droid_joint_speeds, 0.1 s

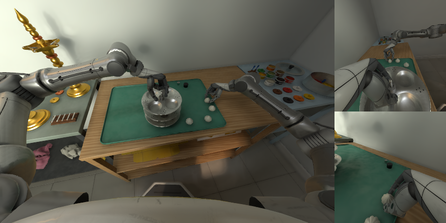R joints 35 56 -31 104 76 -59 22, 656 -255 29, -16 37 -91, 91 40 0, 15, tips 15 29 134, 17 72 135, 7 47 70, -11 45 63. L joints 65 57 -54 125 91 -56 32, 526 37 170, -33 -24 -91, -58 81 0, 23, tips 14 -23 134, 16 -76 135, 7 -48 76, -11 -44 71. Torso joints 643. Camera 132 1 537, 63 1 -77, 2 -100 0

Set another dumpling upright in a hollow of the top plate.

[0.00, 0.00, 0.00, 0.00, 0.00, 0.00, 0.00, 1.00, 0.000, 0.000, 0.000, 0.000, 0.000, 0.000, 0.000, 0.000, 0.000, 0.000, 0.000, 0.000, 0.00, 0.00, 0.00, 0.00, 0.00, 0.00, 0.00, 0.78, 0.004, -0.021, -0.001, 0.000, 0.000, 0.000, 0.000, 0.000, 0.000, 0.000, 0.000, 0.000, 0.000]
